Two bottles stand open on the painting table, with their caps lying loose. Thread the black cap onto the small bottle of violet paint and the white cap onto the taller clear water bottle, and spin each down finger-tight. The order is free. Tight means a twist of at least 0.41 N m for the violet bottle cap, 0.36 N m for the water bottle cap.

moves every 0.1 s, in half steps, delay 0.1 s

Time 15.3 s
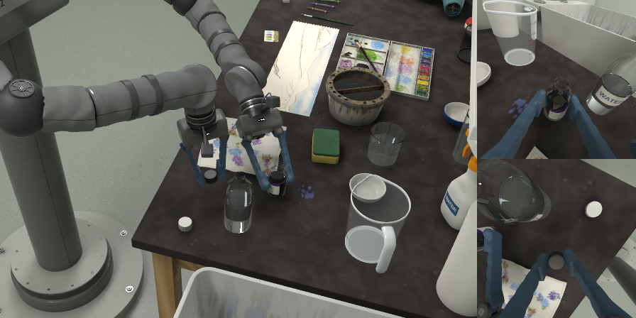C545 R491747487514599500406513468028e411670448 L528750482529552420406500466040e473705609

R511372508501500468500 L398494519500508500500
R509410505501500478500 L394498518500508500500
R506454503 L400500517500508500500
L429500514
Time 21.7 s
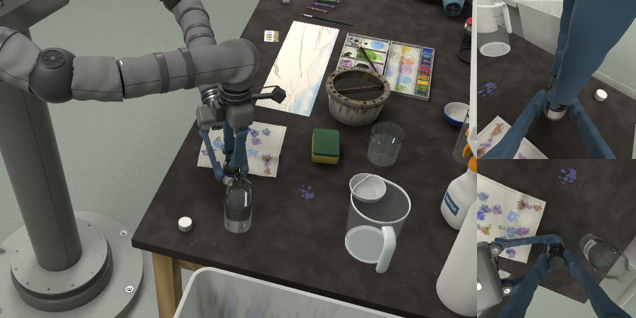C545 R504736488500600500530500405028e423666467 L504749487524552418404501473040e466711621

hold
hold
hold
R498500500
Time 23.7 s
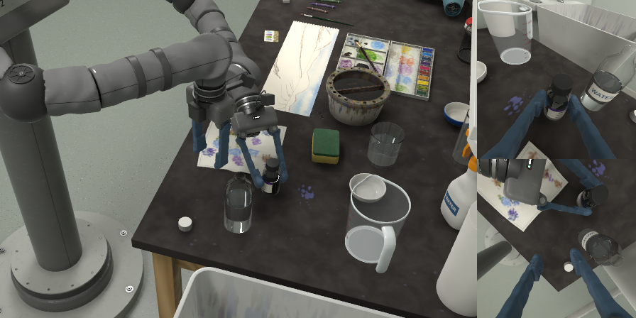C545 R490731483501600500575499434052e414663449 L528750482528552419406499467040e473705611

R454528471502400502500 L521536497500496498534
R469520479502430502500 L506522501
R483510489502462500500
R496502497500488500500 L500504500500500500500
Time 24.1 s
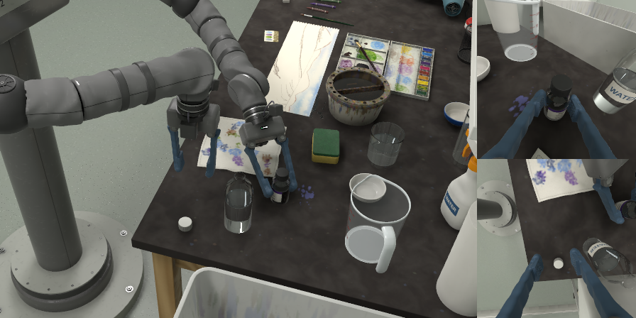C545 R482735478500600500598500481052e408662441 L532756482530551420406500465051e473706606

hold
hold
hold
hold
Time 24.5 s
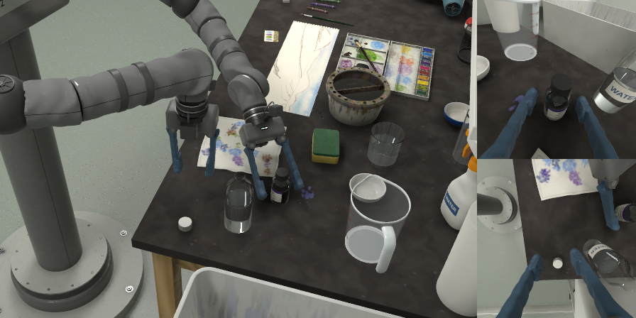C545 R482735478500600500599500484052e408662440 L532756482530551420406500465074e473706606

hold
hold
R488510488500464500500 L487480532
R477520476500430500500 L476460563e500488581
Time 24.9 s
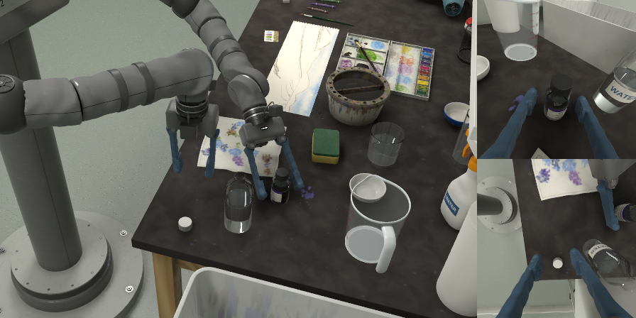C545 R482735478500600500599500484052e408662440 L531756482530551420406500465074e473706606

R471528465500402500500 L465442584
R475528466500396500500 L457440572500502500524
R481530463500394500500 L446440536502508500500
R485530463500394500500 L434442498506514503500
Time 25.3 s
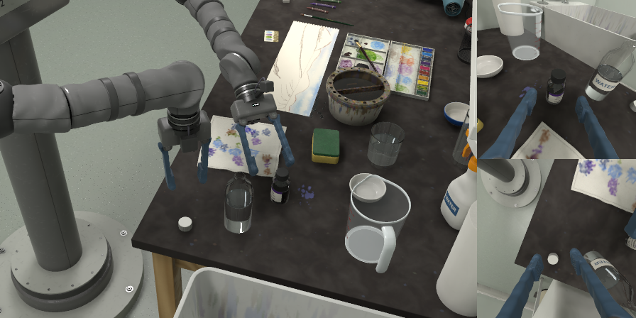C545 R478741472500600500589500546052e404661435 L524746495530552420406500466074e472703623

R492530460500392500500 L424444466508518503500
R498530459500392500500 L417444449508520503500
R504528460500394500500 L414442442508522503500
R508528461500400502500 L418444443506520503500
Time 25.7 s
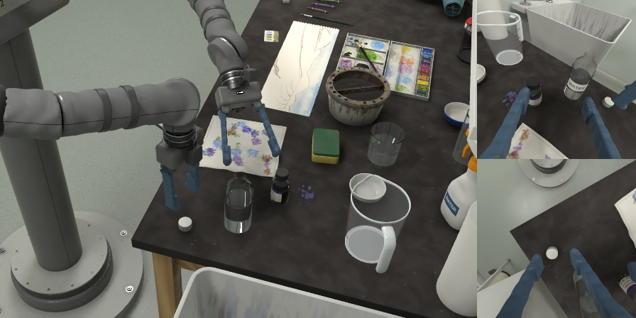C545 R477745466500600500550500586052e402660434 L513737489521555419403500475098e474700622

R506520473500430500500 L441462461506514503500
R504510486500462500500 L470482481502508500500
hold
L500500500500502500500
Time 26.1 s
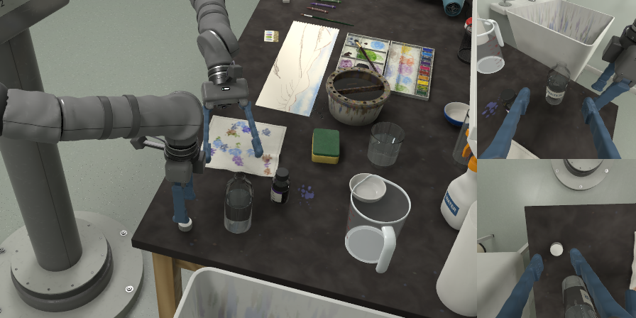C545 R478748461500600500514500599052e402659434 L503731483515557419402500482098e478698617

L500500500
hold
R500504500 L501504494
R500528500 L505524464
R500554500 L512548431
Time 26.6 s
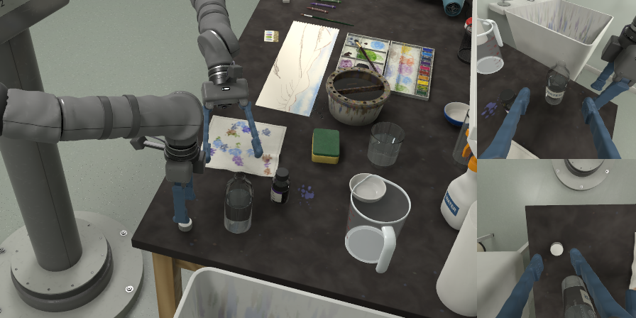C545 R478748461500600500513500599052e402659434 L503731482514557419402500483098e478698617

R500566502 L514566405
R500560502 L517568403
R500544502 L512554423
R500528500500500500460 L508536449500498500460
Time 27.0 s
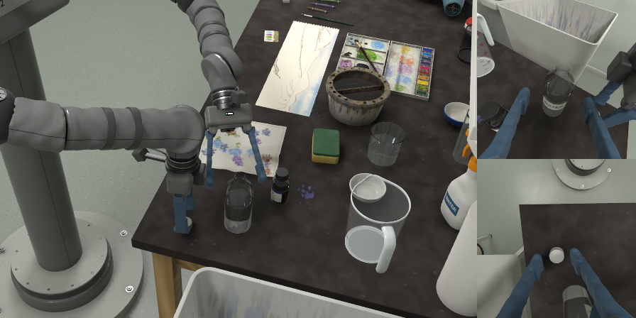C545 R478758461500600500513500599052e403665436 L506740469514557419401500483098e476702603

R500516500500500500460 L506518475500498500460
R502506500500500498460 L504508488500498498460
hold
R500500500500500500467 L500500498500500500460
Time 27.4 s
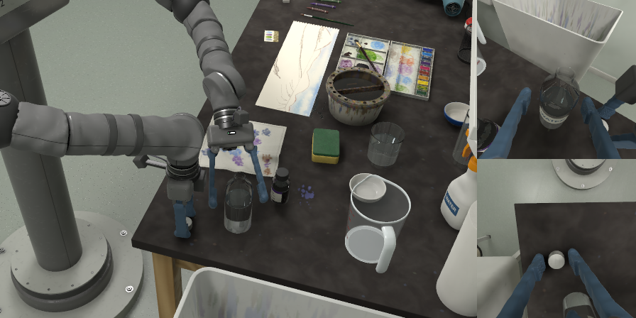C545 R478762461500600500514500599029e403667437 L507745462514557419402500482072e475704595

L500500500500500500460
L500500500500500500490
L500500500500500500490
L500500500500500500490
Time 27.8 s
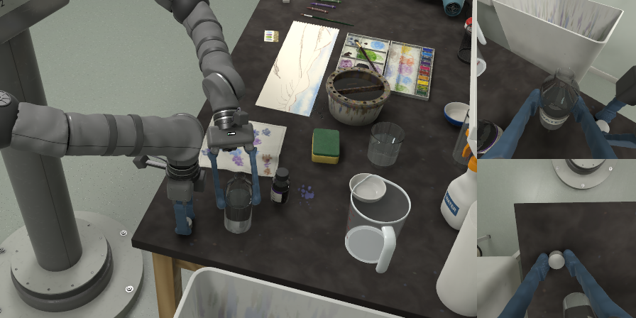C545 R478762461500600500514500599028e404667437 L507745462515557419402500482059e475704595

hold
hold
hold
hold
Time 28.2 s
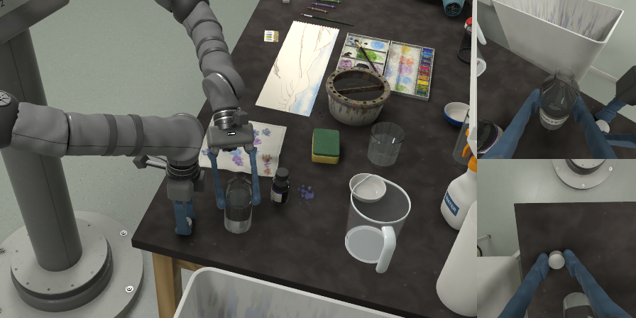C545 R478762461500600500514500599028e404667437 L507745462515557419402500482058e475704595

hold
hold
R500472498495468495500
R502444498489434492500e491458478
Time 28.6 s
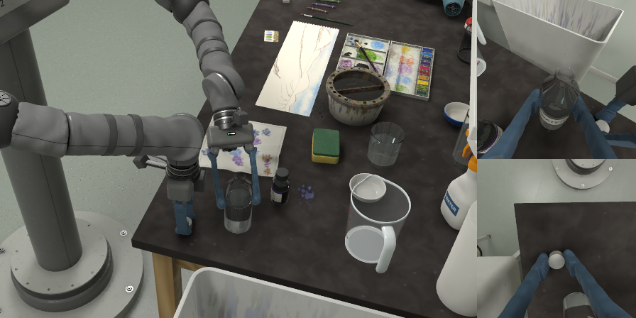C545 R478762461500600500514500599028e404667437 L507745462515557419402500482058e475704595

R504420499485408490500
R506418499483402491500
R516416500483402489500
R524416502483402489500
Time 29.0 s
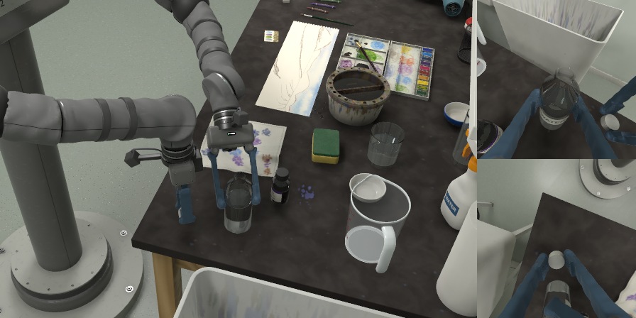C545 R479751461507600494469508595029e402659433 L507745462515557419402500482058e475704595

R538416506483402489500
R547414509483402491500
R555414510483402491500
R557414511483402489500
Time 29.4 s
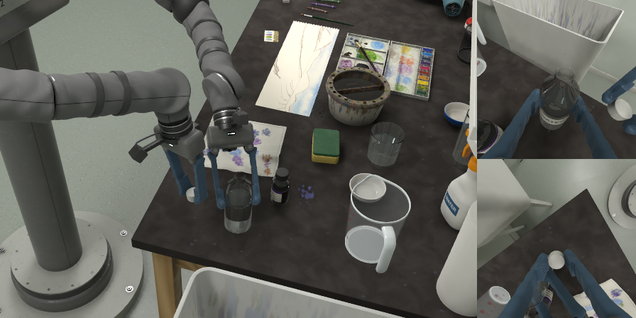C545 R484736462518598491423520560029e401647432 L507745462515557419402500482058e475704595

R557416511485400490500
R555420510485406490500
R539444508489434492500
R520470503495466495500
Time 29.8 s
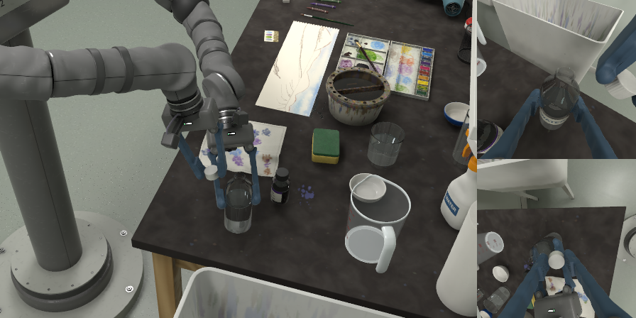C545 R494721464528596495404528506028e402639433 L507745462515557419402500482058e475704595

hold
R500498498500498498500
hold
hold
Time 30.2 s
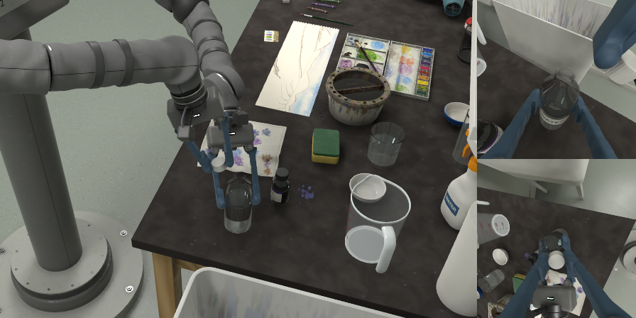C545 R496718464531595498405530491028e402637433 L507745462515557419402500482058e475704595

R520510499
R539518498
R547524497
R539522496
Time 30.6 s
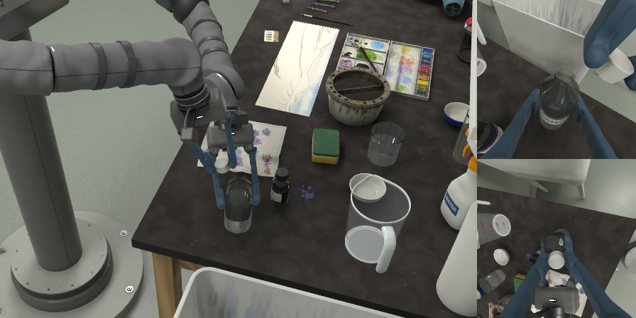C545 R499719464531595498405531491028e404638434 L507745462515557419402500482058e475704595

R529518496
R519516497
R514512498
R512506498500500500500
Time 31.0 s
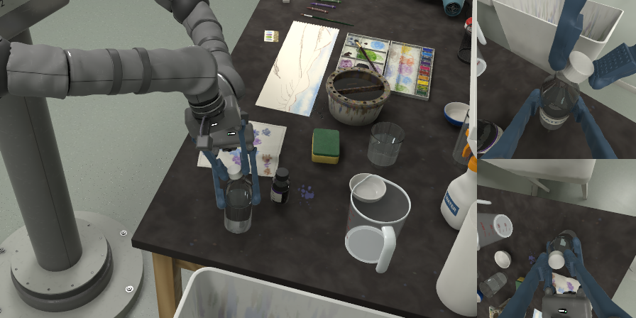C545 R505722464531595498405530491028e408642438 L507745462515557419402500482058e475704595

R510504500499500506500
R508502499500500512500
R506504499501500520500
R504504499502500529500
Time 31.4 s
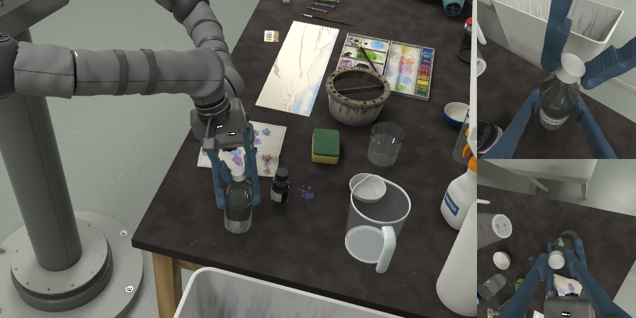C545 R506723463528596498404528491028e410642441 L507745462514558419402500482058e475703595

R502504498501500533500
R500506498501500535500
R500506500502500529500
R500506502501500520500
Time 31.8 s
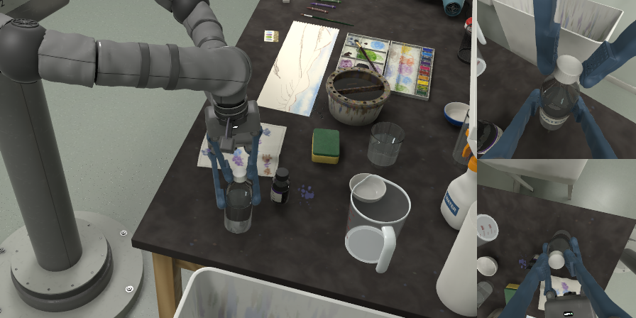C545 R507724463507600500401507491028e421645458 L507745462515557419402500482058e475704595

R500504502500500512500
hold
hold
hold
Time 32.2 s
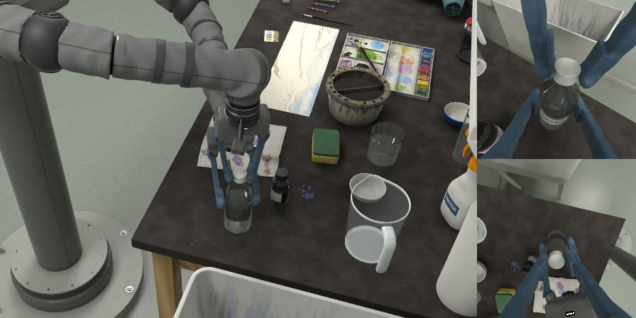C545 R507725464500600500400500491028e424647465 L507745462515557419402500482058e475704595

hold
R500504500
R500508500
R500510500
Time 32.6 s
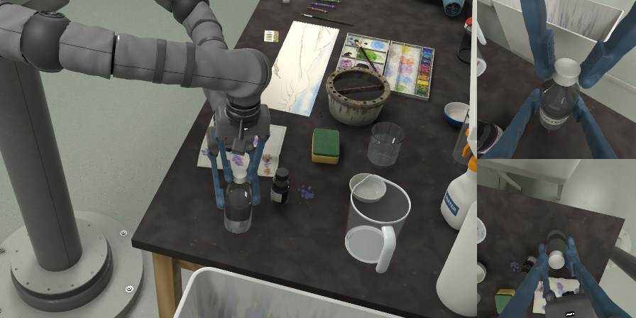C545 R507725464500600500400500491028e424647465 L507745462515557419402500482058e475704595

R500508500498508500500
R500506500498546500500
R500506500500588500500
R500506500500620500500
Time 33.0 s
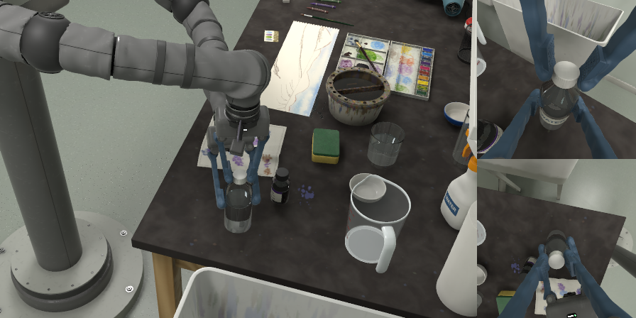C545 R507726464500600500400500498028e424648465 L507745462515557419402500482058e475704595

R500506498500632500500
R500504500500636500500
R500504500500638500500
R500504500500638500500
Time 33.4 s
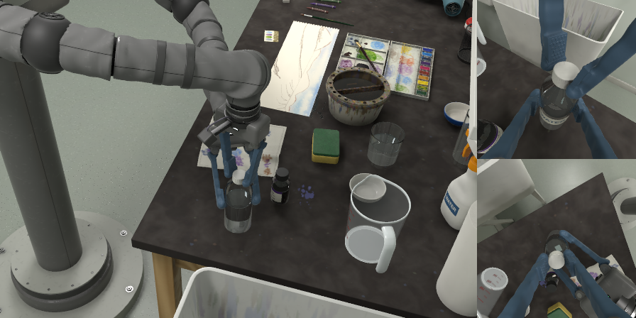C545 R507726464500600500424500565028e424648465 L507745462515557419402500482058e475704595

R500504500500638500500
R500504500500636500500
R500504500500636500500 L500500500500500500500
R500504500500636500500
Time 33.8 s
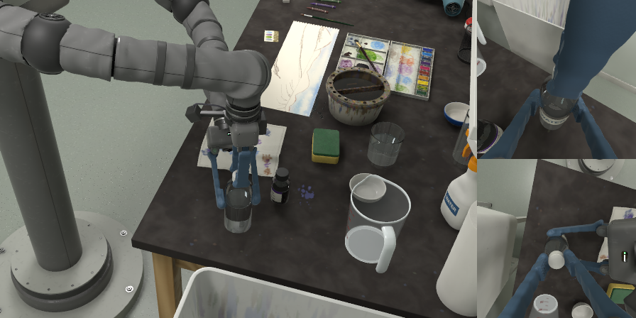C545 R507726464500600500495500600028e424648465 L507745462515557419402500482058e475704595

R500504500500638500500
R500502500500638500500
R500502500500638500500
R500502500500638498500
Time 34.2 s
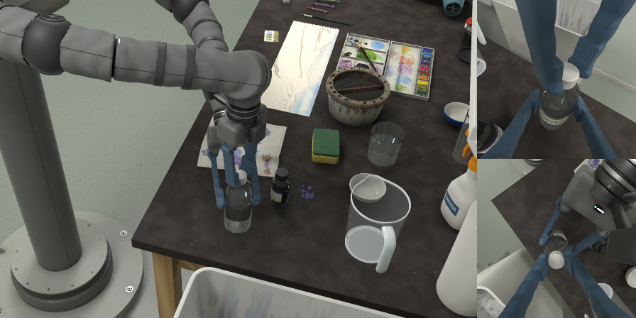C545 R507726464500600500569500572028e424649465 L507745462515557419402500482058e475704595

R500502500500636498500
R500502500500636500500
R500502498500636500500
R500502498500636500500
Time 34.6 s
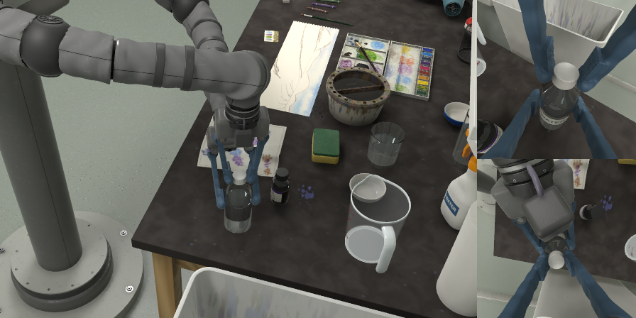C545 R507726464500600500600500499028e424649464 L507745462515557419402500482058e475704595

R500502498498634500500
R500500500498634500500
R500500500498632500500
R500500498500616500500
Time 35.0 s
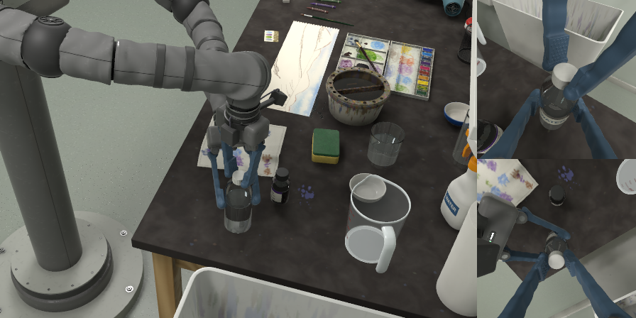C545 R507727464500600500569500427028e424650464 L507745462514557419402500482058e475704595

R500500498500592500500
R500500498500558500500
R500500500498530500500
hold
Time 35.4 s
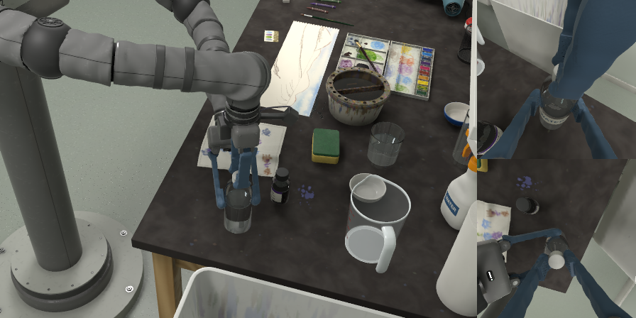C545 R507727464500600500518500402028e424650464 L507745462513558419401500484058e475703595

hold
hold
R502500500500504500524 L502500500500496500540
hold
